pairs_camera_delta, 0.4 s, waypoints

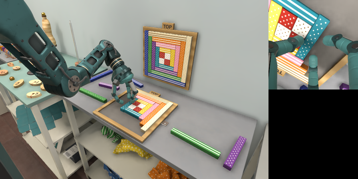R -31 44 768, 19 90 39, -75 -13 65, 41, tips 0 -29 152, 25 14 152, -25 14 153. Base. Camera 472, -3 -86 -52

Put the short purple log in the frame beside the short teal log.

position x=-54 y=-57 z=+74 rotation rx=+0.5 ry=-21.8 rz=-5.7 grip=+3 thumb thumb_x=+0 thumb_y=-2 thumb_z=+0 index index_x=+1 index_y=+1 index_z=+0 middle middle_x=-1 middle_y=+1 middle_z=+0 | base forward=+0 left=+0 turn_left=+0.0
